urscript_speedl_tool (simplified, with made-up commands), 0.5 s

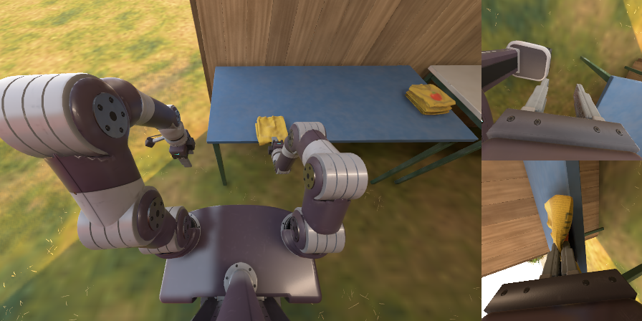R 185 714 542, 0 35 94, 0 94 -35, 8. L -209 553 329, 0 100 0, -3 0 100, 50. Base. Head 0 60. Camera 753, 0 87 50, 100 0 0

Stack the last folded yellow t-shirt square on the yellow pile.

right: speedl(in_tool([0.000, -0.064, -0.017, -0.32, 0.00, 0.00]), a=5)
right: rq_move(240)
left: speedl(in_tool([0.000, 0.000, 0.000, 0.00, 0.00, 0.00]), a=5)
left: rq_move(119)
set_base([0.000, 0.000, 0.000])
set_head([0.00, 0.00])
